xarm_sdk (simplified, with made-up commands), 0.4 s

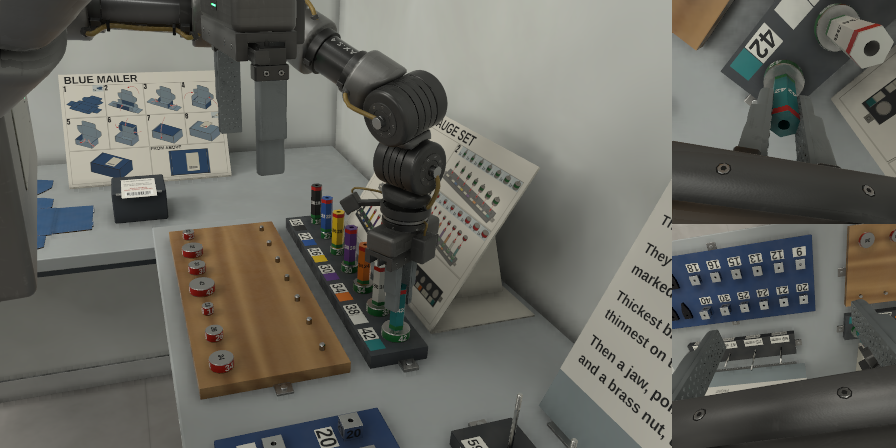R 311 -155 386, 0 0 -100, 0 100 0, 110. L 581 27 68, 0 0 -100, 91 42 1, 20. Base. Camera 172 -653 540, 37 83 -41, 92 -40 3
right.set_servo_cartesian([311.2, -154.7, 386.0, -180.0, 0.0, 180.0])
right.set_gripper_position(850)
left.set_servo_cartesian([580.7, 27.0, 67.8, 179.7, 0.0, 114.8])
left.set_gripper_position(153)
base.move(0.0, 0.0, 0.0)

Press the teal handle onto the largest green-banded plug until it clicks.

right.set_servo_cartesian([311.5, -154.8, 385.8, -180.0, 0.0, 180.0])
left.set_servo_cartesian([580.7, 27.0, 57.6, 179.9, 0.0, 114.8])
left.set_gripper_position(0)
